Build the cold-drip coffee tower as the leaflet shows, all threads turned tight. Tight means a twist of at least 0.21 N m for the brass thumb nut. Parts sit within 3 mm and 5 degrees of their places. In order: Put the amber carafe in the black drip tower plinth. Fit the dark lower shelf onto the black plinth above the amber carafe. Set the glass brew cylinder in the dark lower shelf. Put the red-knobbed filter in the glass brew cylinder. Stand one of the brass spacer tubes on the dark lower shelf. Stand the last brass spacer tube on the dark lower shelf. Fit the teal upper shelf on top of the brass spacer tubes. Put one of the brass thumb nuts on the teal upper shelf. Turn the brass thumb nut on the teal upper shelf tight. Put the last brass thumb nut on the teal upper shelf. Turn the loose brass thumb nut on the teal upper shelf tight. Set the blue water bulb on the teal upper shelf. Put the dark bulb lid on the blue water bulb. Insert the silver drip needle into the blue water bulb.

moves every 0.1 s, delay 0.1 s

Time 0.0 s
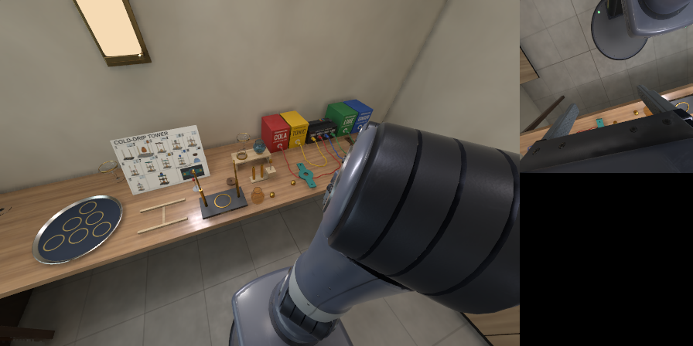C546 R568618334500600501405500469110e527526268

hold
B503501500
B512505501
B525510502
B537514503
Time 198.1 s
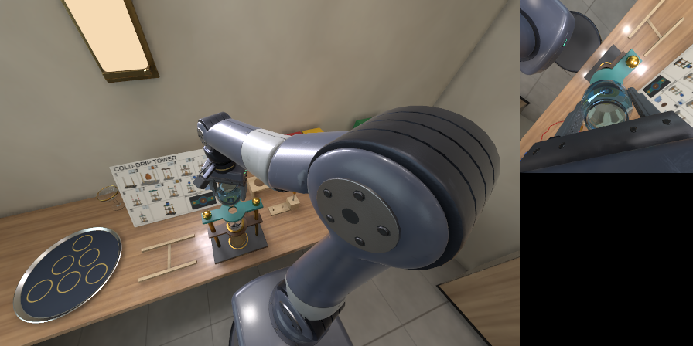C546 R478613336499600500402499520080e526526273

hold
hold
hold
hold
R501500501
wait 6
R501505499
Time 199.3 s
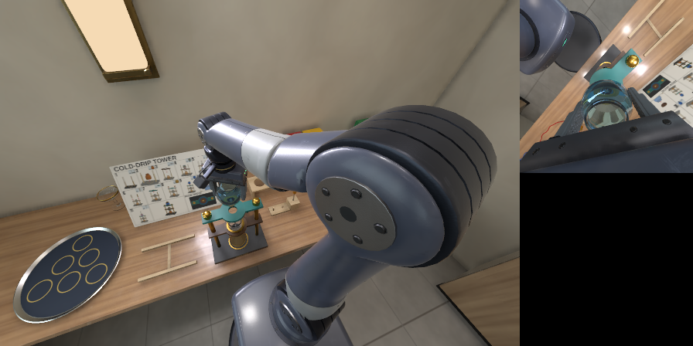C546 R478614337499600499402499520080e526526273

R501510499
R501512500
R501511499
R500509499
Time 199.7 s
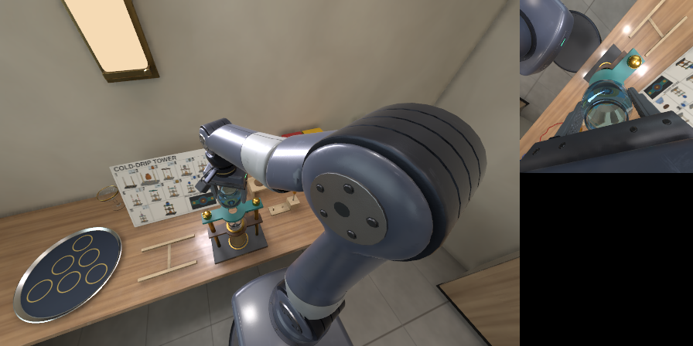C546 R478618337499600499402499520080e525526274

R500507500
R501507500
R501507500
R501504500
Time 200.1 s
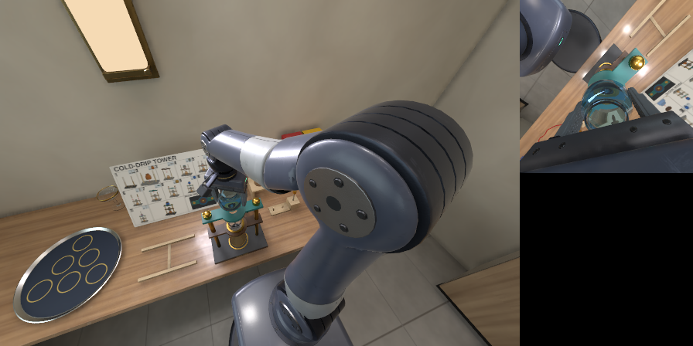C546 R478622336499600499402499520080e524526275

R501501500
hold
hold
R501505500
R501510500
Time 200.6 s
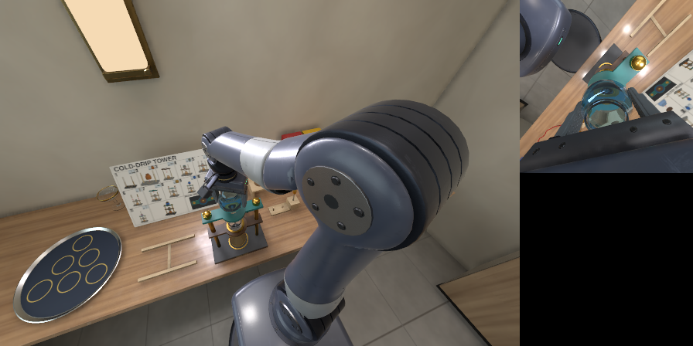C546 R478622336499600499402499520080e524526276

R501510500
R500506500
hold
hold
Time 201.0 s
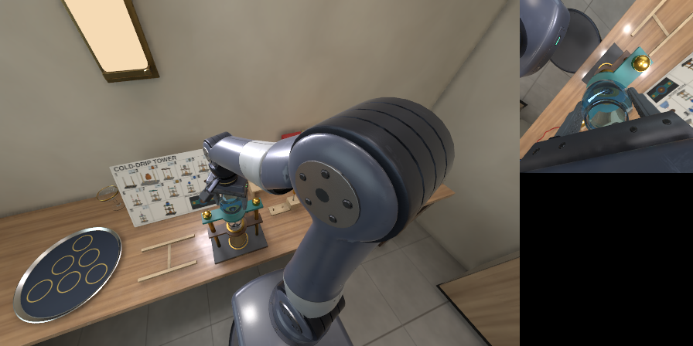C546 R478626337499600499402499520080e523527278

hold
R501500500500500500517
hold
hold
hold
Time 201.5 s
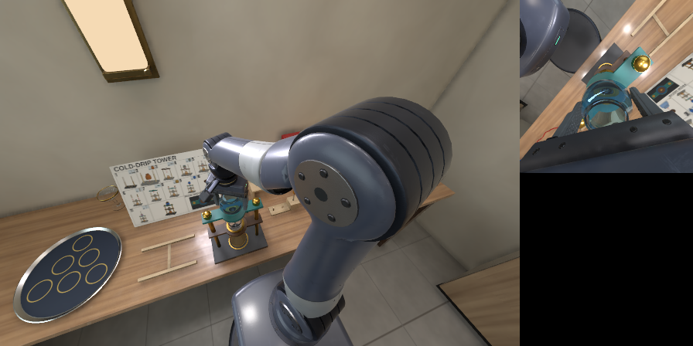C546 R478627337499600499402499520089e523527278

hold
hold
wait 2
R501488500
R501476500
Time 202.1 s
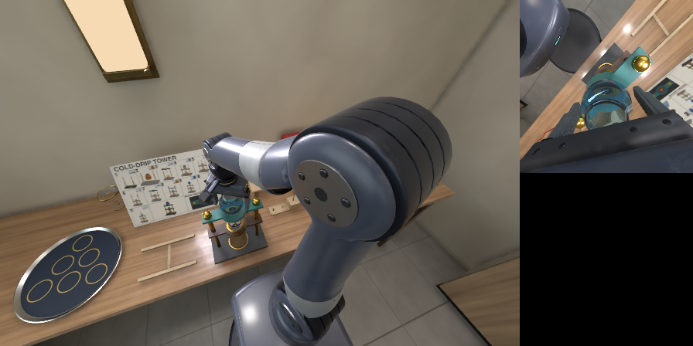C546 R478626336499600499402500520097e523527278

R501467500
R501463503499501500496
R504465516499504500500
R507473532500507500492
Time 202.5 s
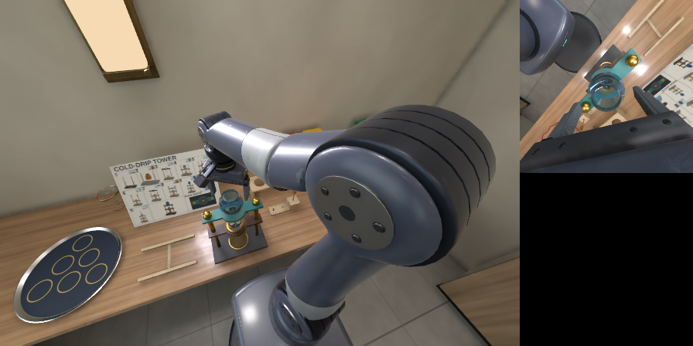C546 R479611338499600499402499521093e526526274

R510486545500509499500
R512497550500510499496
R512507551501510499500
R511514548501510500500
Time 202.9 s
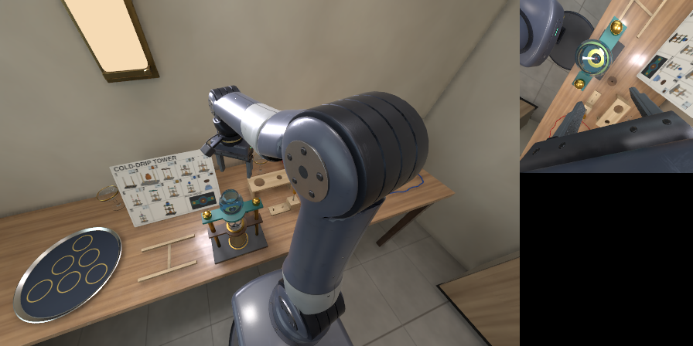C546 R483606357500600499406500535084e522527283

R509524538501508500500
R507534527501506500500
R504540514
R502543505
